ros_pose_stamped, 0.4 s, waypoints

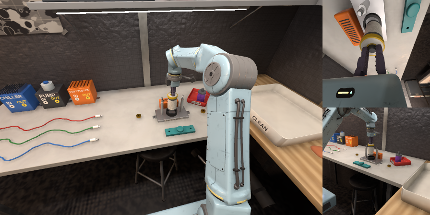R 617 -29 1008, 0 1 -100, -100 1 0, 17. Base. Head -12 40. Camera 24 166 1425, 75 -16 -64, -21 -98 0
pose: {position: {x: 0.6170, y: -0.0295, z: 1.0085}, orientation: {x: -0.704, y: 0.710, z: 0.003, w: 0.001}}
gripper: {position: 0.0169}
base: {forward: 0.0000, left: 0.0000, turn_left: 0.000}
head: {pan: -0.215, tilt: 0.692}

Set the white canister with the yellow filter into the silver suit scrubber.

pose: {position: {x: 0.6211, y: -0.0307, z: 0.9982}, orientation: {x: -0.706, y: 0.709, z: 0.001, w: 0.002}}
gripper: {position: 0.0105}
base: {forward: 0.0001, left: 0.0004, turn_left: 0.000}
head: {pan: -0.216, tilt: 0.692}
